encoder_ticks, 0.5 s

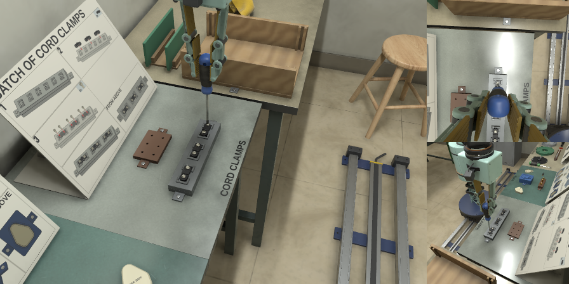R joints 48 46 81 -1 54 47, 627 -673 212, -1 0 -100, -100 9 1, 32. Torso joints 145. Camera 394 28 726, 21 -67 -71, -96 -29 0
2596,2568,2969,2040,2657,2588,32,145

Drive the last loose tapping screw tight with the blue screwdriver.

2597,2572,2969,2045,2649,3119,0,145
